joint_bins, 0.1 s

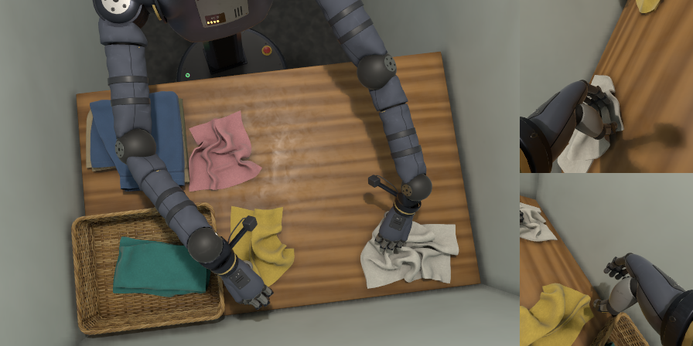R joints 73 17 -44 57 49 -61 4, 782 -126 201, 21 12 -97, 91 35 24, 60, tips 15 9 125, 21 84 125, 4 84 125, -13 85 122, -27 83 111. L joints 72 19 -58 24 83 -48 -54, 788 270 29, 19 11 -98, -74 67 -6, 40, tips 15 -19 124, 21 -74 126, 4 -74 125, -13 -75 122, -28 -77 109. Torso joints 639. Base. Camera 615 -68 1169, -9 3 -100, 31 95 0

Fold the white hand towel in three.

128 128 128 128 128 128 128 159 128 128 128 128 128 128 128 128 128 128 128 128 128 128 128 127 129 128 130 128 128 129 106 128 128 128 128 128 128 128 128 128 128 128 128 128 128 128 128 128 128 128
